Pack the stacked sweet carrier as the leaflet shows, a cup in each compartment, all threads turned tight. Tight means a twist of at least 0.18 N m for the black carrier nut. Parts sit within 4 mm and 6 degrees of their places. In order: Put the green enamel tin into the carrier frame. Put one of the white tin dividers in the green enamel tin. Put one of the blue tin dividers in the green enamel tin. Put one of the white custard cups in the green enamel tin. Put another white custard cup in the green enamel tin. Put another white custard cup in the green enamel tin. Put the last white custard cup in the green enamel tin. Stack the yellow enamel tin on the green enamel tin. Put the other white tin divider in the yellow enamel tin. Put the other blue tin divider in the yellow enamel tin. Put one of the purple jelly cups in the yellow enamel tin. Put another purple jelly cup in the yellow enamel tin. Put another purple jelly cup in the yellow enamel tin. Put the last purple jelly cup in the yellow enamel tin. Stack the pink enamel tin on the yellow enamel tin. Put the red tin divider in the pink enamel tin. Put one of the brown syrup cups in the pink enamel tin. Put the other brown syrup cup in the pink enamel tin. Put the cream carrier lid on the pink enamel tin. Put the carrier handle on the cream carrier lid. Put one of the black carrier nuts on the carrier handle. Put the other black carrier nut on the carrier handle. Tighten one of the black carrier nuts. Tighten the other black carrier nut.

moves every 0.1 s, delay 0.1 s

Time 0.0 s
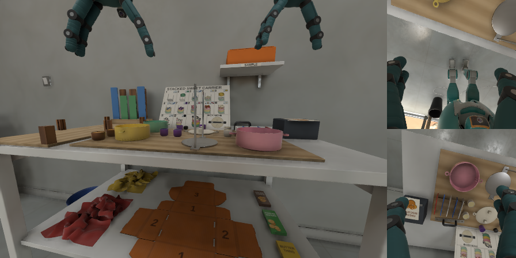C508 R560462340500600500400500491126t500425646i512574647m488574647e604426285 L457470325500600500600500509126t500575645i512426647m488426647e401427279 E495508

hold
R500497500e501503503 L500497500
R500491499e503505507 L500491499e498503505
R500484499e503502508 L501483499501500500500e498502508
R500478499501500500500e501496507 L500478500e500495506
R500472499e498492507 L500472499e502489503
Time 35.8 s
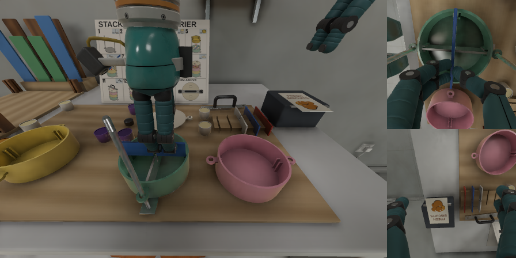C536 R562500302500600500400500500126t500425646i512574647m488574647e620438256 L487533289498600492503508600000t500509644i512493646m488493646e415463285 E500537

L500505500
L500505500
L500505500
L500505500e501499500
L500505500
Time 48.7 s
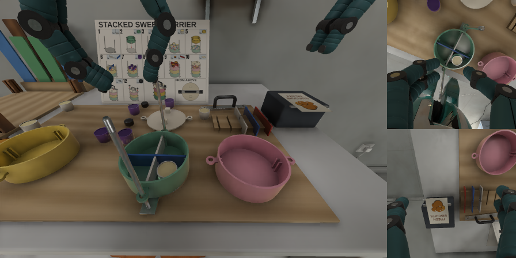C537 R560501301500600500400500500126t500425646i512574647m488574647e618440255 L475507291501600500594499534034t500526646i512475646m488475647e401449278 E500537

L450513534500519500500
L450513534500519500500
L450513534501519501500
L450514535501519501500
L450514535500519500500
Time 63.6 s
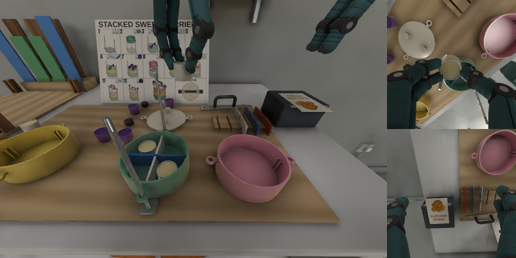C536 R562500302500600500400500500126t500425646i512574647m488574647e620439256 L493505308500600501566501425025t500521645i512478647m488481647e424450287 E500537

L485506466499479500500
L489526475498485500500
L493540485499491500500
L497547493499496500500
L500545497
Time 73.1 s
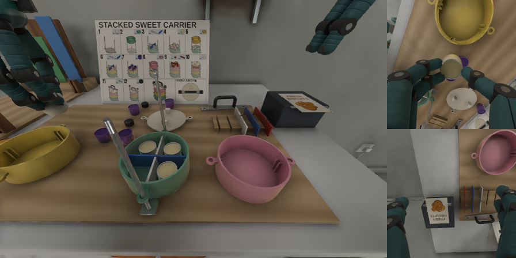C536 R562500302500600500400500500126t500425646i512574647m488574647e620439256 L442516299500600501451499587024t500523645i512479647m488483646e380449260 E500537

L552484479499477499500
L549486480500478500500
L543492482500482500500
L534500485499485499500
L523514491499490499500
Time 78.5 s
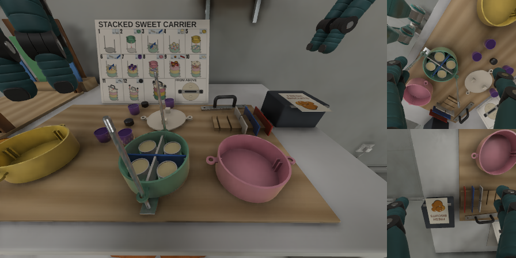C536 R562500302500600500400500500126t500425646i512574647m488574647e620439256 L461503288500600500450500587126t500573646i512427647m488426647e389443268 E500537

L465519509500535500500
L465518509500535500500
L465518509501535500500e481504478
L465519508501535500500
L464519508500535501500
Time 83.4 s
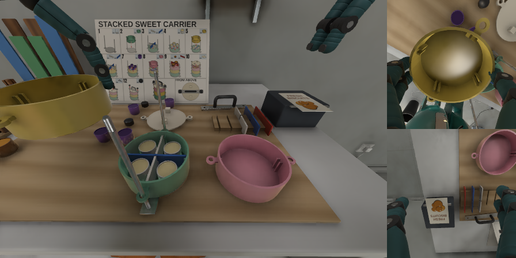C536 R562500302500600500400500500126t500425646i512574647m488574647e620438256 L453510293500600500587500550112t500566646i512436647m488437647e384449265 E500537

L547469495500503499500
L542477496500503500500
L536487497500503500500
L527504497
L518516498
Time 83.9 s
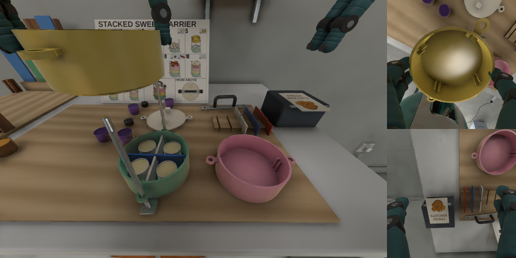C537 R560501301500600500400500500126t500425646i512574647m488574647e618439255 L475497290500600500590500545112t500566646i512436647m488437647e401443277 E500537

L509520499
L503518500
L500511500
L500503499500501500500
hold
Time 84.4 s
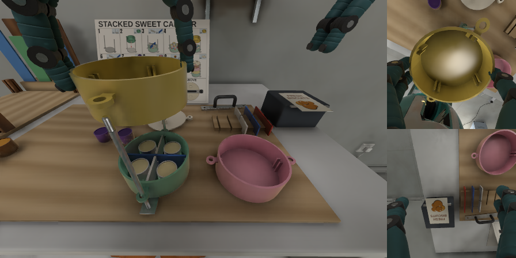C536 R562500302500600500400500500126t500425646i512574647m488574647e620438256 L482505290500600500590500544112t500566646i512436647m488437647e408447281 E500537

hold
L500500500
L500501499500499499500
L500503498
L500504499
L500504499499500500500
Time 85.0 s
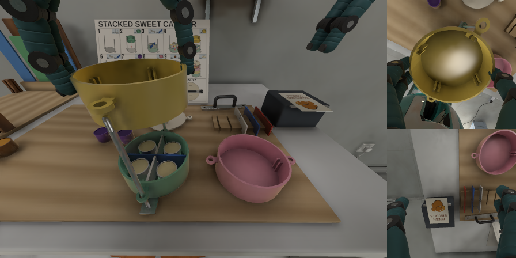C536 R562500302500600500400500500126t500425646i512574647m488574647e620438256 L482505290501600500590499544112t500566646i512436647m488437647e407448281 E500537

L500504499
L500504500
L500504500
L500504500
L500505500
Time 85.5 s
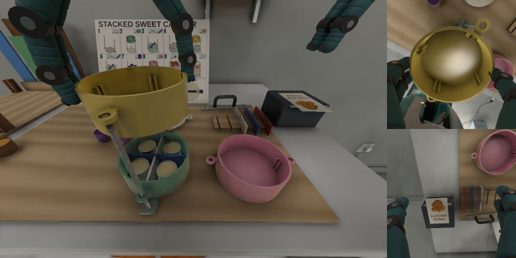C536 R562500302500600500400500500126t500425646i512574647m488574647e620438256 L482508289501600499590500544112t500566646i512436647m488437647e407449281 E500537

L500504500
L500502500
hold
hold
L500510500
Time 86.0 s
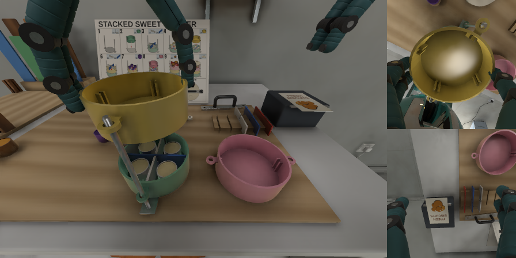C536 R562500302500600500400500500126t500425646i512574647m488574647e620438256 L482509289501600499590500544112t500566646i512436647m488437647e407450282 E500537

L499521500
L499530499
L500532499
L500527499
L500520500e500508500
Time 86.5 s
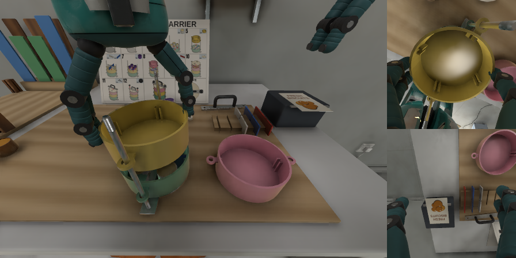C536 R562500302500600500400500500126t500425646i512574647m488574647e620438256 L482524289501600499590500544112t500566646i512436647m488437647e408459282 E500537

L500513500
L500509500
L500505500
hold
hold
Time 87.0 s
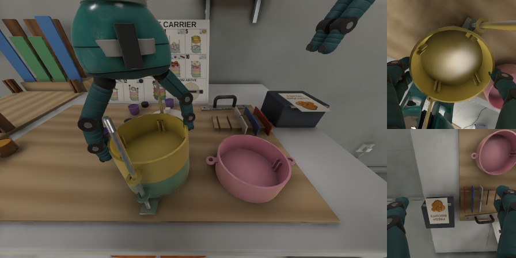C536 R562500302500600500400500500126t500425646i512574647m488574647e620439256 L482529289501600499590500545112t500566646i512436647m488437647e408461282 E500537

R498497501t500504500i500496500m500496500 Lt500486502i500513502m500511502
R497494502t500512500i500488500m500488500 Lt500495501i500504501m500504501
R496494503 Lt500501500i500499500m500499500
R496495504t500510499i500489499m500489499 L500499500t500502500i500498500m500498500
R493501505500500501500t500507499i500490499m500490499 L499491500t500503500i500497500m500497500
R490507507t500506500i500489500m500489500 L497482501t500504500i500496500m500496500
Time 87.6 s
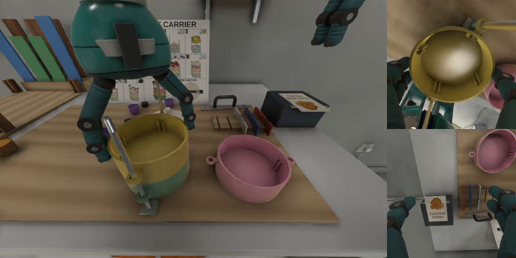C536 R560498303500600500400500500107t500437646i512561647m488561647e618438258 L482528289501600499590500545116t500568645i512434647m488435647e408460282 E500537

R490510508500500501500t500506500i500488500m500488500 L487474504t500506500i500493500m500492500
R489511509t500506500i500487500m500487500 L475469507i500494500
R486515510500500501500t500507500i500488500m500488500 L461470511
R484520512500500501500t500508500i500488500m500488500 L449475514501500500500
R483522512500500502500t500509500i500488500m500488500 L443477516
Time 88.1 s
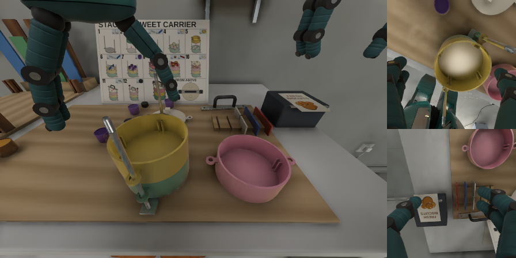C537 R552505307498600500400498500081t500446645i512544646m488544646e612442263 L469516291501600499590500544126t500575645i512426646m488426647e396453276 E500537

R483521513t500509500i500488500m500488500 L443477516500500501500
R484521513t500509500i500488500m500488500 L449478514
R484522513501500501500t500509500i500488500m500488500 L456481512e479488474
R483522513501500502500t500512500i500488500m500488500 L467486510
R483522513500500502500t500512500i500488500m500488500 L478491507
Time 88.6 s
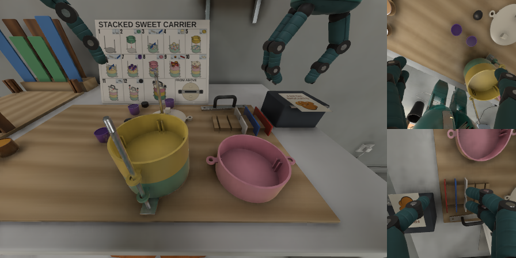C536 R545516315496600500400496500051t500459646i512527647m488527647e607448272 L443503300501600500590499544126t500575645i512426646m488426647e380446260 E500537

R485521511t500512500i500490500m500490500e486510511 L489496503
R488519509500501501500t500512500i500495500m500495500e489508509
R489517509t500512500i500496500m500496500
R490518508501500501500t500512500
R492513506t500505498i500494498m500494498
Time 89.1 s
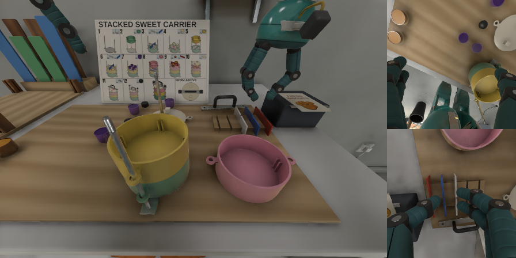C536 R537527321494600499400494501022t500477646i512515647m488515647e599454278 L437500301501600500590500544126t500575645i512426646m488426647e377445257 E500537

R496510503500500501500t500503500i500499500m500499500
R497509503t500505499i500496499m500496499
R497508503t500512496i500492497m500492497
R498505501t500501500i500501500m500501500
Rt500498501
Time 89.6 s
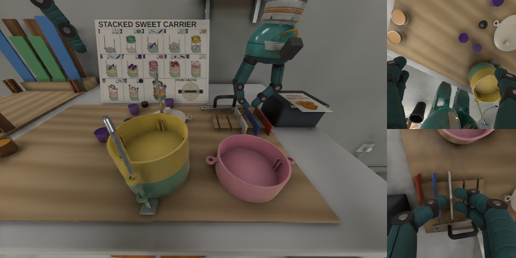C536 R534533323493600500400493501002t500489643i512508645m488508645e596458280 L437500302500600500590500545126t500575645i512426646m488426647e377445257 E500537

Ri500506502m500506502
R500500500
R500501500
R500508501
R500515501
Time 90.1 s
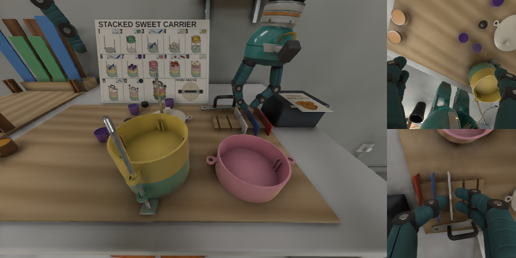C536 R534533323493600500400493501011t500485645i512513646m488513646e596458280 L437500302500600500590500545126t500575645i512426646m488426647e377445257 E500537

R500520500
R500521500
R500518500
R500514500
R500507500
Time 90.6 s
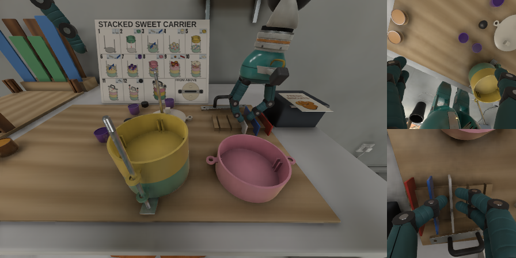C536 R534543323493600500400493501011t500485645i512513646m488513646e595464281 L437500302500600500590500544126t500575645i512426646m488426647e377445257 E500537

R500503500
hold
hold
Rt500503500i500496500m500496500
Rt500504500
Rt500504500i500495500m500495500
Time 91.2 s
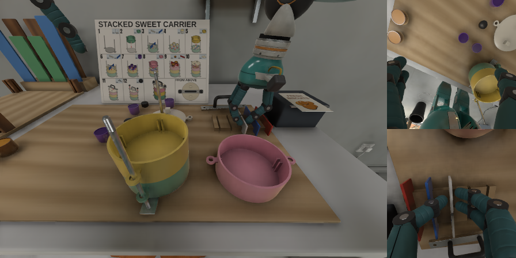C536 R534545323493600500400493501009t500486645i512512646m488512646e595465281 L437500302500600500590500545126t500575645i512426646m488426647e377445257 E500537

Rt500504500i500495500m500495500
Rt500504500i500495500m500495500
Rt500499500i500495500m500495500
Rt500504498i500497498m500497498
Rt500509495i500494496m500494496
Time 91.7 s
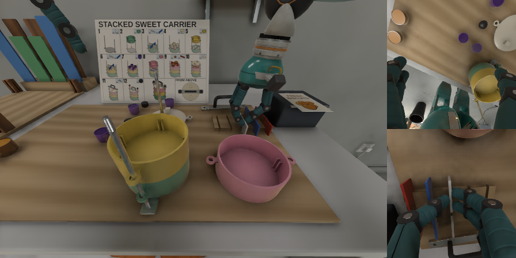C536 R534545323492600500400492501002t500489646i512507647m488507647e595465281 L437500302500600500590500545126t500575645i512426646m488426647e377445257 E500537

R500499500t500514493i500493495m500493495
R499492499t500513494e499492501
R496484497i500492497m500492497
R490476493t500511495
R483471487
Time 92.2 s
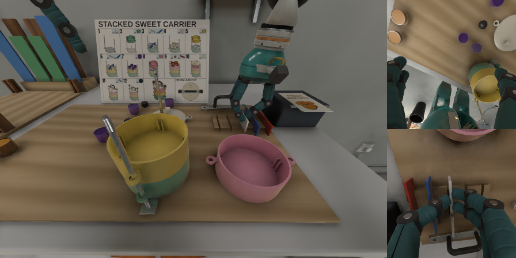C536 R533540322493600500400493501000t500491644i512507646m488507646e595462281 L437500301500600500590500544126t500575645i512426646m488426647e377445257 E500537

R473466479m500491496
R464465471
R459465468
R458466467500501500500e476478507
R459465467e473476506
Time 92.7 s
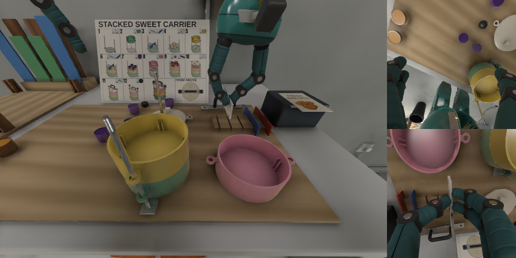C536 R515522309493600500400493501000t500491644i512507646m488507646e590453283 L437500302500600500590500545126t500575645i512426646m488426647e377445257 E500537

R459465468499501500500e470477506
R459466468499501500500
R460467468
R463472470
R467483473
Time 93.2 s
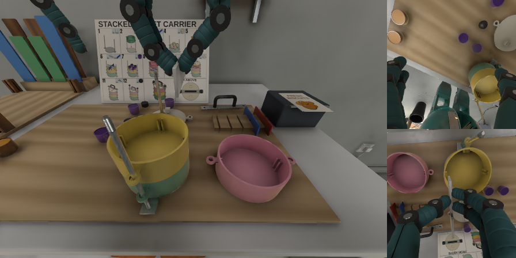C536 R491502290493600500400493503000t500491644i512507646m488507646e569439286 L437500301500600500590500545126t500575645i512426646m488426647e377445257 E500537

R474499480500501501500
R482515486
R490530493
R496538498e493518504
R499534499
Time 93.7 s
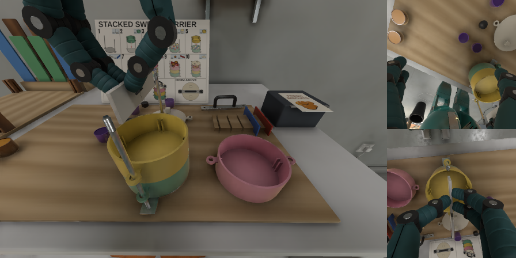C536 R483512283493600500400493504000t500491644i512507646m488507646e560443288 L437500302500600500590500545126t500575645i512426646m488426647e377445257 E500537

R500524500500500500500 L500500500
R500513500
hold
hold
hold
R501502501500500501500
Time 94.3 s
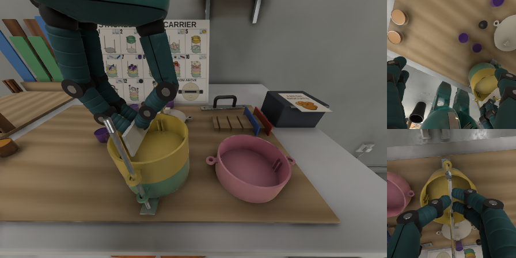C536 R482518283493600500400493504000t500491644i512507646m488507646e559447288 L437500302500600500590500544126t500575645i512426646m488426647e377445256 E500537

R501504502
R501505502500500501500
R500505501
R500506500500499501500
R500506500
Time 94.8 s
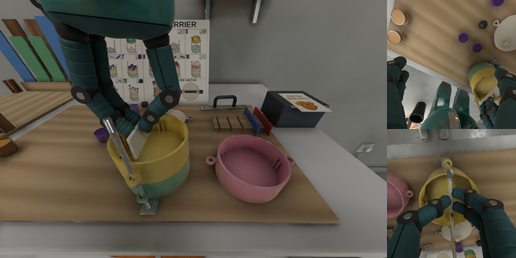C536 R483521283491600500400491503000t500491644i512507646m488507646e561449289 L437500301500600500590500545126t500575645i512426646m488426647e377445256 E500537

R501506500
R500505500
R500505500
R500505500
R500506500t500510496i500491496
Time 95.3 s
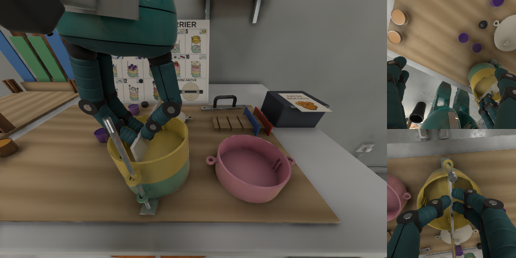C536 R483524284491600500400491503000t500491644i512507646m488507646e561450289 L437500302500600500590500545126t500575645i512426646m488426647e377445256 E500537

R500506500
R500505500
R500505500
R500506500
R500506500
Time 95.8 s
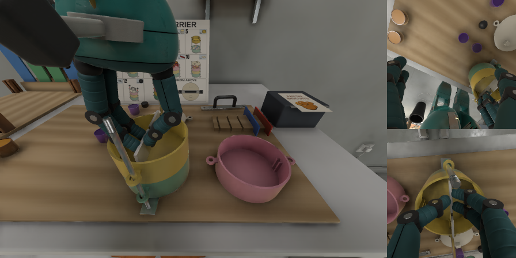C536 R483527283490600500400490503000t500491645i512507646m488507646e560452289 L437500302500600500590500545126t500575645i512426646m488426647e377445256 E500537

R500505500
R500505500
R500505500
R500506500
R500506500
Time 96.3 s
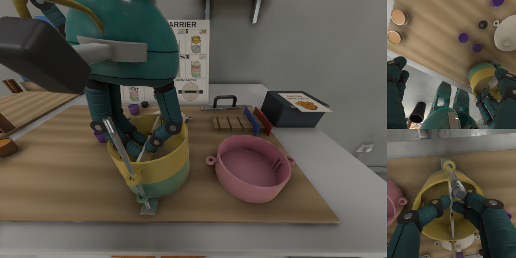C536 R483530283491600500400491503000t500491645i512507646m488507646e560454289 L437500302500600500590500545126t500575645i512426646m488426647e377445256 E500537

R500505500
hold
hold
R500502500t500508496i500493497m500494497
Rt500503499i500498499m500498499
Rt500499500i500501500m500501500
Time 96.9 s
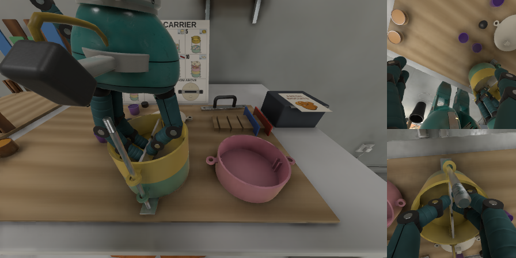C536 R483531284490600500401490503000t500491645i512507646m488507646e560455289 L437500302500600500590500545126t500575645i512426646m488426647e377445257 E500537

Rt500498500i500502500m500502500
Rt500496500i500503500m500503500
hold
hold
Ri500503500m500502500
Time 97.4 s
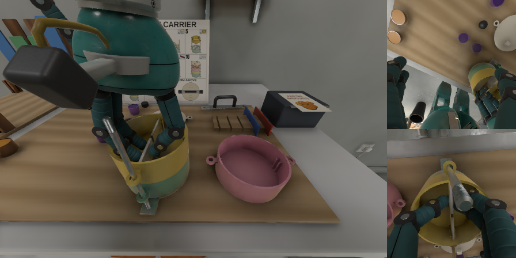C536 R483532283491600500400491503007t500487645i512511646m488511646e560455289 L437500302500600500590500544126t500575645i512426646m488426647e377445257 E500537

R500498500m500502500
R501491501t500499501
R504483503m500502501
R512478508e513483498
R521478514
R534484523
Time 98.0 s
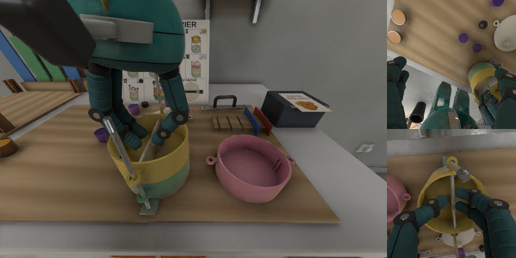C536 R485525285490600500400490503011t500486646i512513646m488513647e563451289 L437500302500600500590500545126t500575645i512426646m488426647e377445257 E500537

R544493530
R550501533500500499500
R551506534
R551510535500499499500e536504487
R551512535e532504487
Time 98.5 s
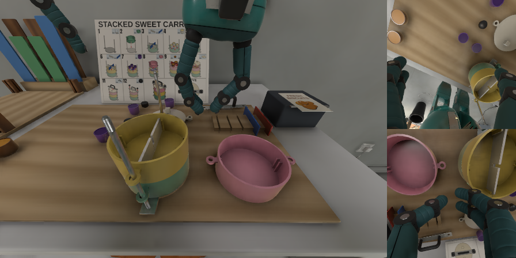C537 R509524302491600500400491503011t500486646i512513646m488514647e586451282 L435501301501600500590500544126t500575645i512426646m488426647e375446256 E500537

R550512534
R550513533500500499500
R544512530
R537514525500499499500
R525515517
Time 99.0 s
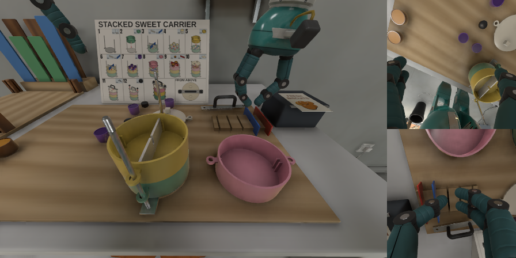C536 R535529319491600500400491502011t500486646i512513646m488514647e600454278 L437500302500600500590500545126t500575645i512426646m488426647e377445256 E500537

R515513510
R507507505
hold
hold
hold
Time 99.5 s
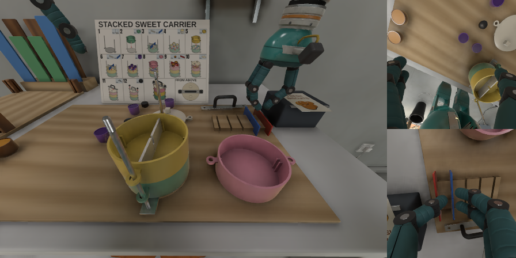C536 R543534324492600500400492501011t500486646i512513646m488514647e602457277 L437500301500600500590500545126t500575645i512426646m488426647e377445256 E500537

R497507499
R496515498
R497519498e496506503
R498519499
R499517500
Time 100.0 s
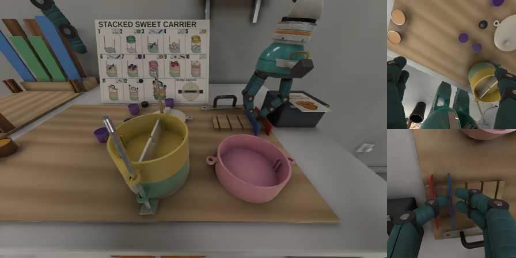C536 R542540323492600500400492501011t500486646i512513646m488514647e601459278 L437500302500600500590500544126t500575645i512426646m488426647e377445257 E500537

R500514500
R500507500501499499500
R500502500
R500500500500500500500
hold
